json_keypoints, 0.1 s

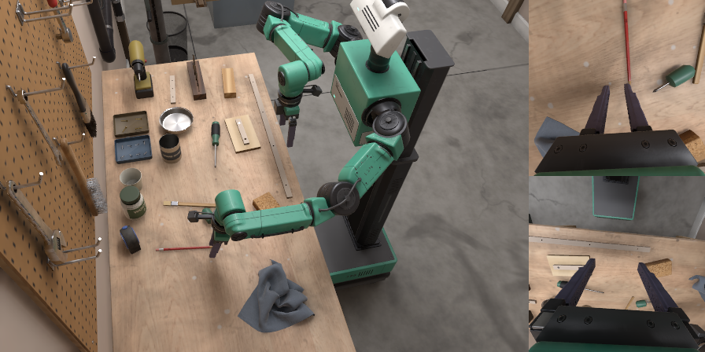R 327 47 1064, 0 0 -100, 0 100 0, 80. L 608 323 930, 24 -4 -97, -15 -99 0, 27. Camera 648 963 2134, -16 -57 -80, -97 23 3
{"right": {"points": [327.6, 47.3, 1183.5, 327.4, -2.9, 1063.6, 327.4, 97.1, 1063.4]}, "left": {"points": [579.3, 327.3, 1046.9, 604.2, 299.4, 930.4, 611.3, 345.8, 930.3]}}

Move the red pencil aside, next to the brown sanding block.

{"right": {"points": [327.6, 47.2, 1183.4, 327.5, -2.9, 1063.5, 327.5, 97.1, 1063.4]}, "left": {"points": [582.4, 323.6, 1046.3, 609.9, 296.0, 930.4, 617.0, 342.4, 930.6]}}
